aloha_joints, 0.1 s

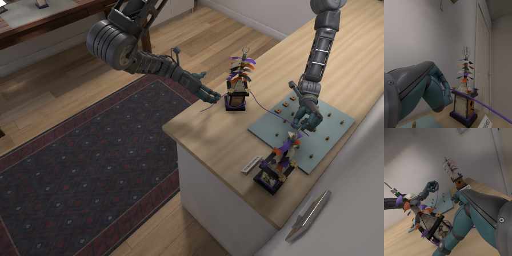R joints 15 65 -122 115 -93 -76 -157, 123 -179 937, 37 84 -40, 91 -41 -2, 96, tips 15 -28 114, 21 119 115, 4 120 117, -12 120 113. L joints 50 11 -111 57 -113 -44 -143, 493 -137 933, 6 -89 -45, -71 28 -64, 0, tips 17 -39 106, 20 -48 107, 7 -45 63, -10 -43 56. Torso joints 536. Base. Camera 605 -775 1612, -44 44 -79, 70 72 1
[0.871, 0.192, -1.942, 0.988, -1.968, -0.769, -2.503, 0.00, 0.017, -0.039, 0.106, 0.020, -0.048, 0.107, 0.007, -0.045, 0.063, -0.010, -0.043, 0.056, 0.267, 1.134, -2.124, 2.000, -1.626, -1.331, -2.735, 1.00, 0.015, -0.028, 0.114, 0.021, 0.119, 0.115, 0.004, 0.120, 0.117, -0.012, 0.120, 0.113, 0.536, 0.000, 0.000, 0.000]

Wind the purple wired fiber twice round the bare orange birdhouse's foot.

[0.871, 0.190, -1.942, 0.985, -1.968, -0.770, -2.502, 0.00, 0.018, -0.048, 0.102, 0.021, -0.041, 0.102, 0.007, -0.045, 0.063, -0.010, -0.043, 0.056, 0.178, 0.951, -2.055, 1.876, -1.543, -1.471, -2.818, 1.00, 0.015, -0.029, 0.114, 0.021, 0.117, 0.116, 0.004, 0.118, 0.118, -0.012, 0.120, 0.114, 0.536, 0.000, 0.000, 0.000]
